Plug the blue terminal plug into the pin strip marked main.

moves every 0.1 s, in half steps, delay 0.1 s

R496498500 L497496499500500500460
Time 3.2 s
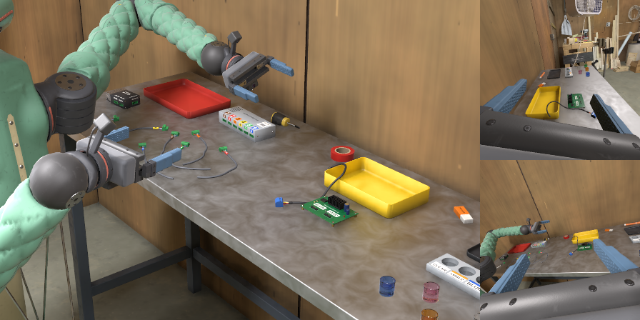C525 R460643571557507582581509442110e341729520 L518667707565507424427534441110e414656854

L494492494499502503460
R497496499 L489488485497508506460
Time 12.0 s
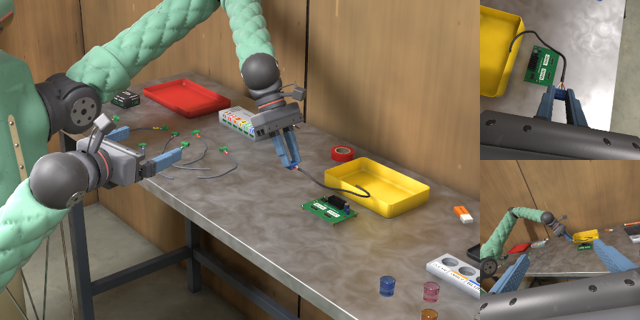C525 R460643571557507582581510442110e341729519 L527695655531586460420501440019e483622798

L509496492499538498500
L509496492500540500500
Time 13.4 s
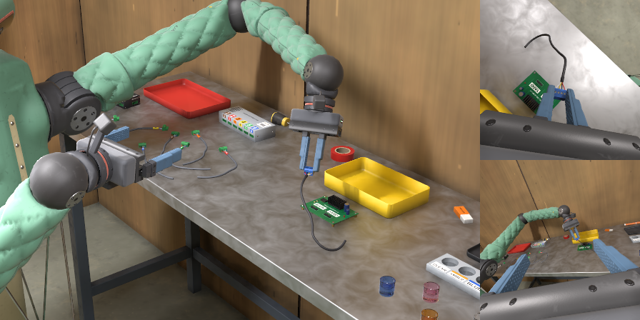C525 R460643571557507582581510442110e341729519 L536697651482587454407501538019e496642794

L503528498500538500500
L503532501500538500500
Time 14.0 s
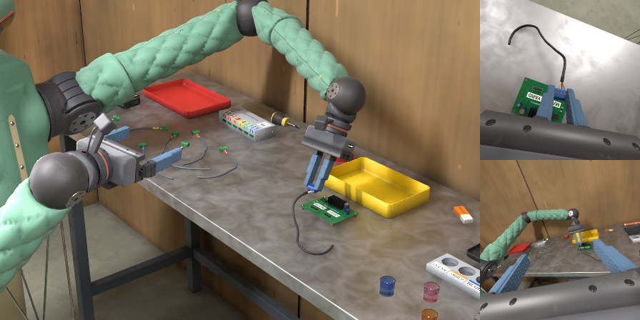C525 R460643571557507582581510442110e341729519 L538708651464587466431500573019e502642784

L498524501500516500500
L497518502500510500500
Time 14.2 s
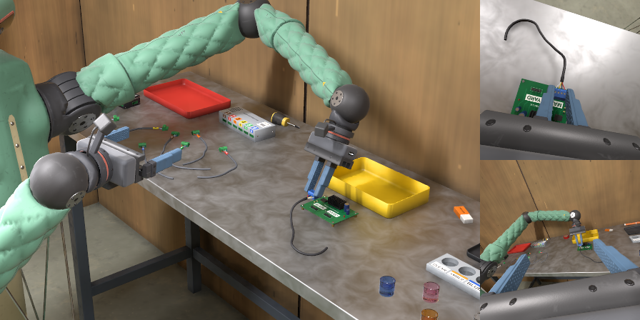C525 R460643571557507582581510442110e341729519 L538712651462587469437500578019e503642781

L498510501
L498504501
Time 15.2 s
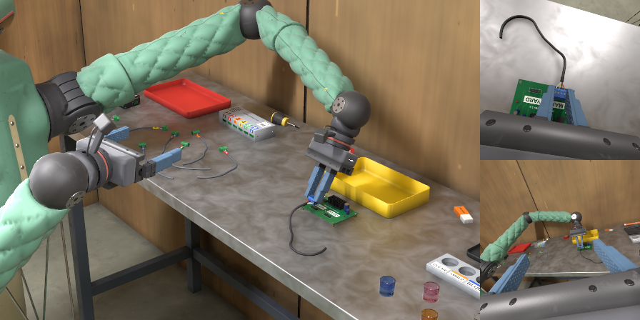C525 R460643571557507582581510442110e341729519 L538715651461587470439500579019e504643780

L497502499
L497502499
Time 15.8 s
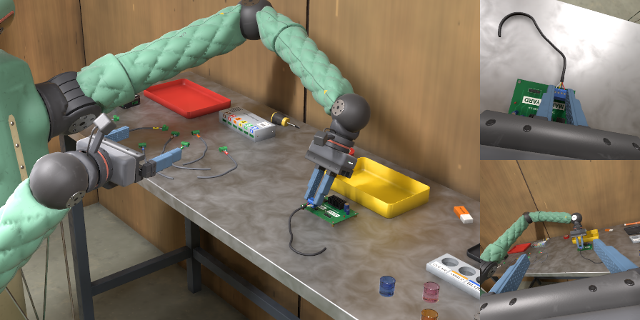C525 R460643571557507582581510442110e341729519 L538717651461587470439500579019e505643780

L496512500
L497512499
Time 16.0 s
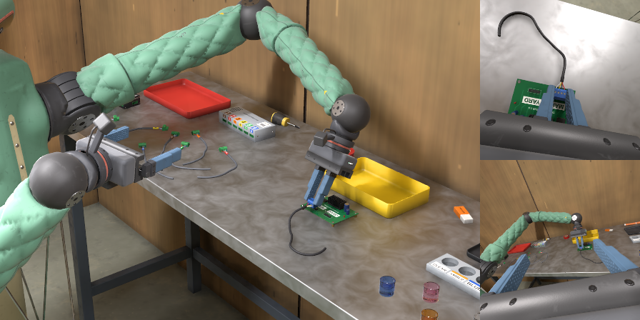C525 R460643571557507582581510442110e341729519 L538717651461587470439500579019e505643779

L497514499
L496516500
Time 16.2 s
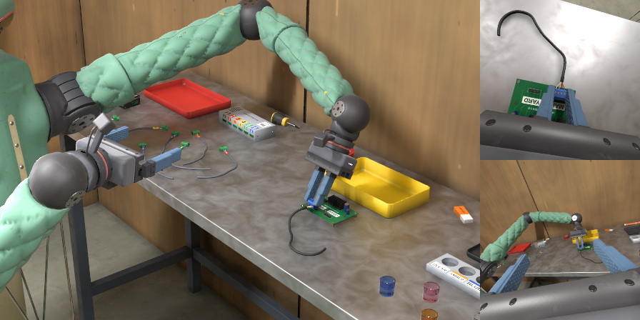C525 R460643571557507582581510442110e341729519 L538717651461587470439500580019e505643779

L496516500
L496514500
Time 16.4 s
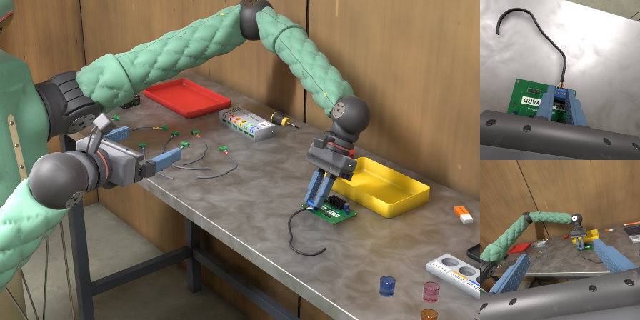C525 R460643571557507582581510442110e341729519 L538718651460587470439500580019e505643779

L496516500
L496518500
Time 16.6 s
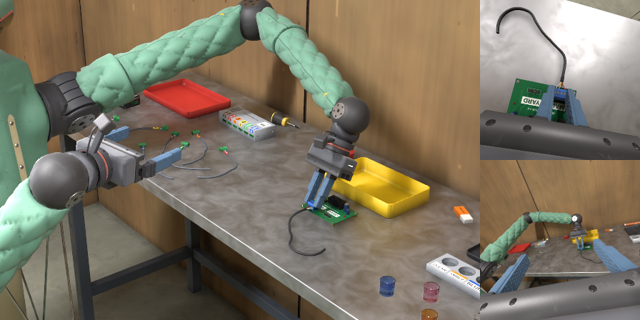C525 R460643571557507582581510442110e341729519 L538718651461587470439500580019e505644779

L496520500
hold
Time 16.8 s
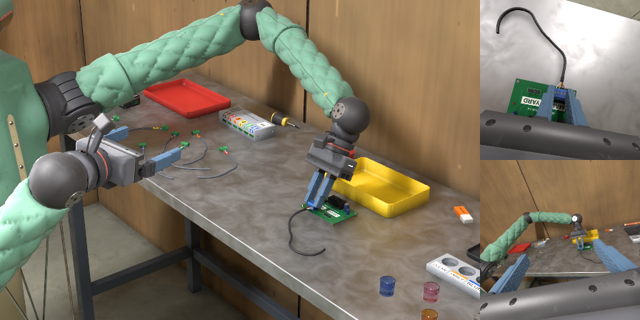C525 R460643571557507582581509442110e341729519 L538718651460587470439500580020e505644779

hold
hold
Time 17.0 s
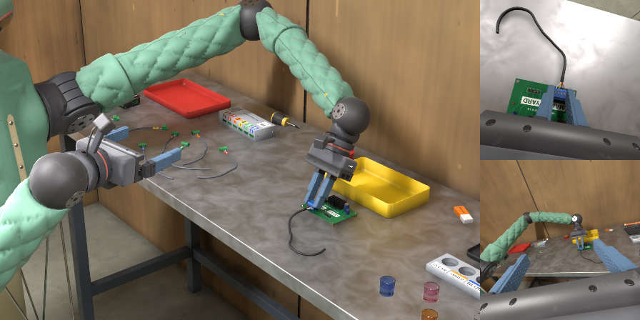C525 R460643571557507582581510442110e341729519 L538719651460587470439500580020e505644779

L496510500e508506486
L496502500
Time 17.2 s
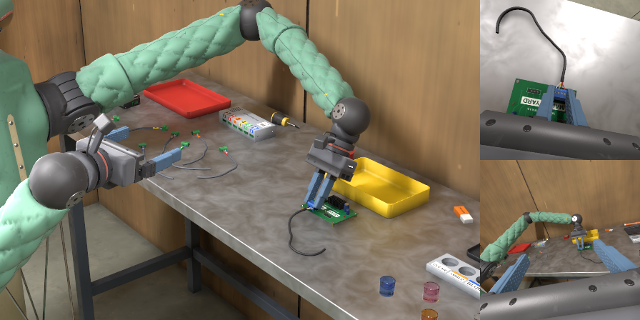C525 R460643571557507582581510442110e341729519 L538719651460587470439500580020e505644779

L496498500
L496494500
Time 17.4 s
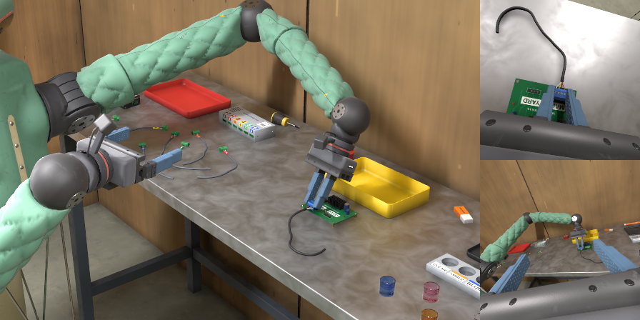C525 R460644571557507582581510442110e341729519 L538719651460587470439500580019e505645779

hold
hold
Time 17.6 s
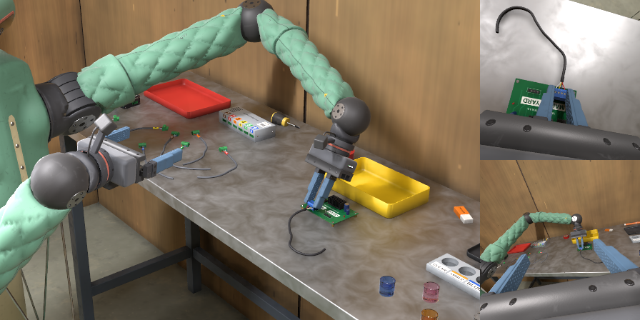C525 R460643571557507582581510442110e341729519 L538719651461587470439500580019e505645780

L496494500500500500521
hold
hold
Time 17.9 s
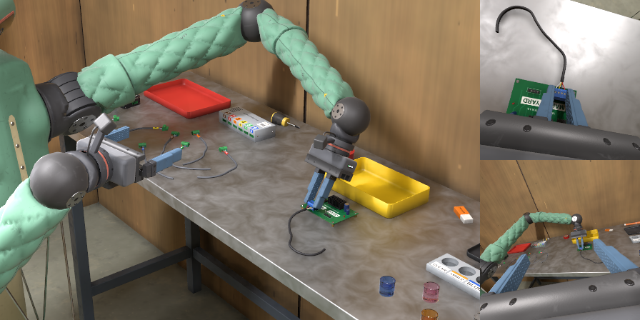C525 R460643571557507582581510442110e341729519 L538719651461587470439500580019e505644780

hold
L498496501
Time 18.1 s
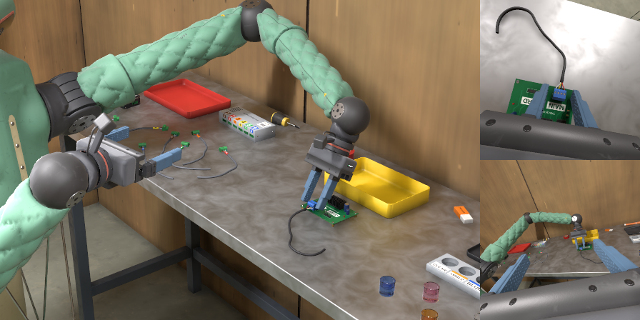C525 R460643571557507582581510442110e341729519 L538718651461587470439500580040e505644780

hold
L498488501
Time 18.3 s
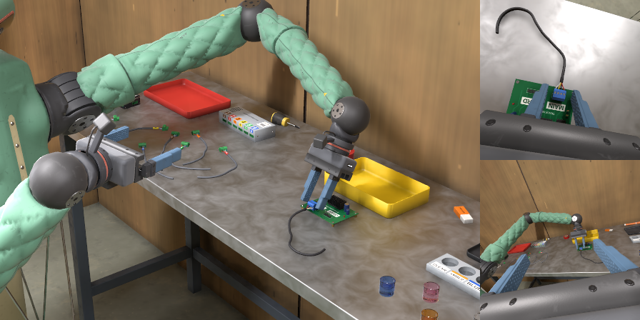C525 R460643571557507582581510442110e341729519 L538718651460587470439500580040e505644780

L499472505
L500450512
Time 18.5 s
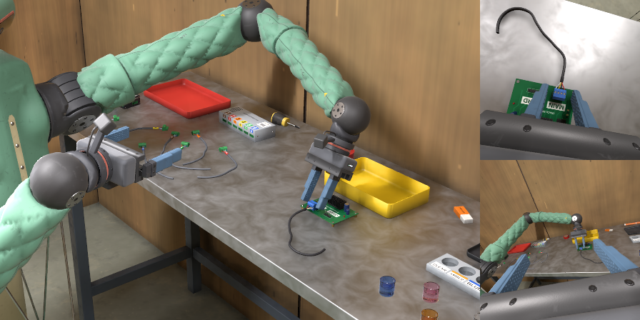C525 R460643571557507582581510442110e341729519 L538718651460587470439500580040e505644780

L501430518
L501420522
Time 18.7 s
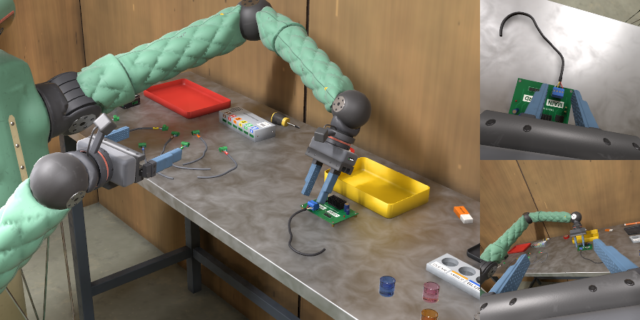C525 R460643571557507582581510442110e341729519 L538713652460587470439500580040e504643781

L503422526
L503430526
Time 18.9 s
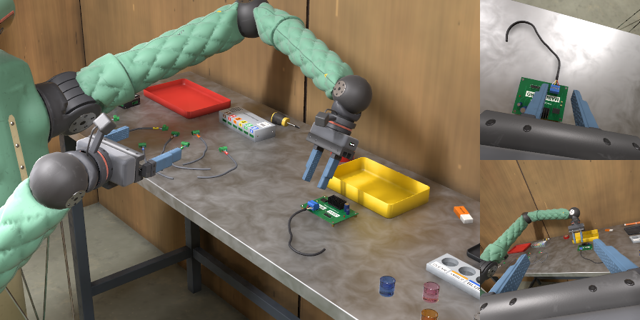C525 R460643571557507582581510442110e341729519 L539705654461587470439500579040e502642784

L502448520
L500470512
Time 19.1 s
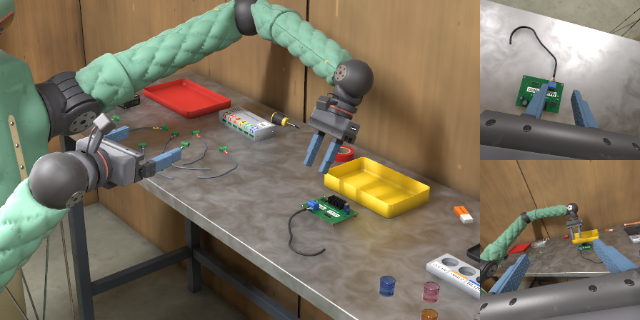C525 R460643571557507582581510442110e341729519 L539697657461587470439500579040e501641786

L498484504
hold
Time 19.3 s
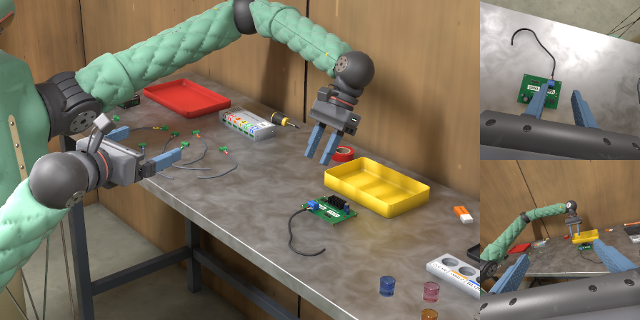C525 R460643571557507582581510442110e341729519 L540694659461587470439500579040e500641787

hold
hold
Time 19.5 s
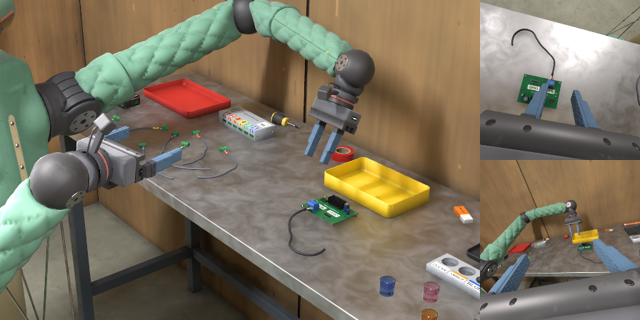C525 R460643571557507582581510442110e341729519 L540693659461587470439500579040e500641787

hold
hold
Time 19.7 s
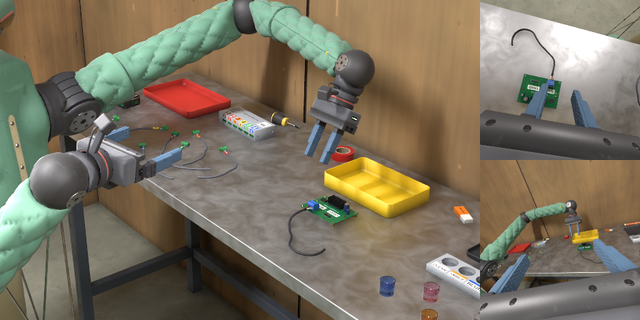C525 R460643571557507582581510443110e341729519 L540693659460587470439500579040e500641787

L496496500
hold
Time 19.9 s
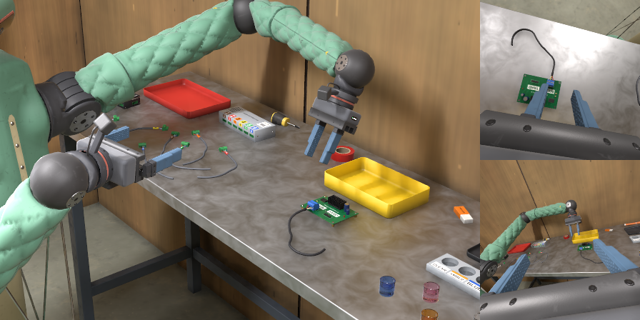C525 R460643571557507582581510443110e341729519 L540693659460587470439500579040e500641787

hold
hold
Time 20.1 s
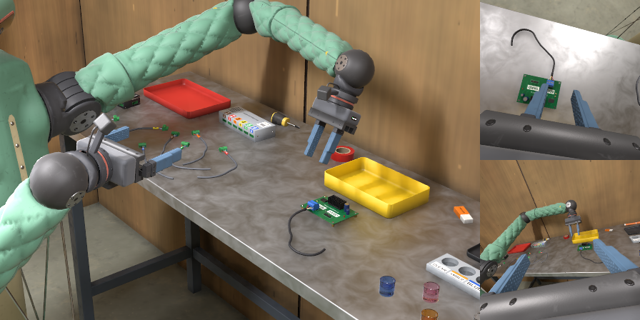C525 R460643571557507582581510442110e341729519 L540693659460587470439500580040e500641787

done
